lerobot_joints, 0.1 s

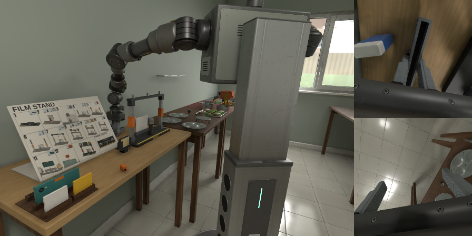R joints 116 30 -115 99 -75 20 156, 544 -250 369, 0 0 -100, 0 100 0, 110. L joints 73 54 -123 57 -44 14 -112, 472 607 36, 0 0 -100, -56 -83 0, 19. Torso joints 856. Camera -754 397 417, 96 -14 -23, -13 -99 4
{"right_j1.pos": 115.6, "right_j2.pos": 30.0, "right_j3.pos": -115.4, "right_j4.pos": 98.7, "right_j5.pos": -74.8, "right_j6.pos": 20.0, "right_j7.pos": 156.4, "right_grip.pos": 100, "left_j1.pos": 72.9, "left_j2.pos": 54.4, "left_j3.pos": -122.8, "left_j4.pos": 57.4, "left_j5.pos": -44.0, "left_j6.pos": 14.0, "left_j7.pos": -111.6, "left_grip.pos": 17, "t1.pos": 856.1}

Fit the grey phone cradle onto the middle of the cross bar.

{"right_j1.pos": 115.6, "right_j2.pos": 30.0, "right_j3.pos": -115.4, "right_j4.pos": 98.8, "right_j5.pos": -74.8, "right_j6.pos": 19.9, "right_j7.pos": 156.5, "right_grip.pos": 100, "left_j1.pos": 75.1, "left_j2.pos": 55.9, "left_j3.pos": -122.7, "left_j4.pos": 60.5, "left_j5.pos": -45.8, "left_j6.pos": 12.6, "left_j7.pos": -111.4, "left_grip.pos": 0, "t1.pos": 856.1}
